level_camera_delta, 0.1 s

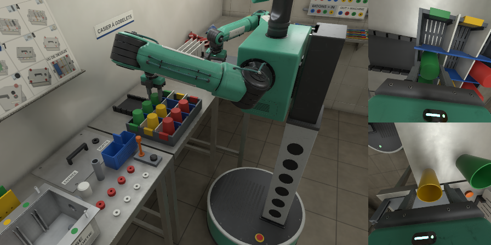R 169 681 1391, 9 98 18, -90 1 43, 74. L -169 679 1081, 1 100 0, 90 -1 -43, 48. Base. Camera 1618, -2 61 79, 100 4 0

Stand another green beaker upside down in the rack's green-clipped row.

R499500500500500500477 L500500500500500500516 B500500500
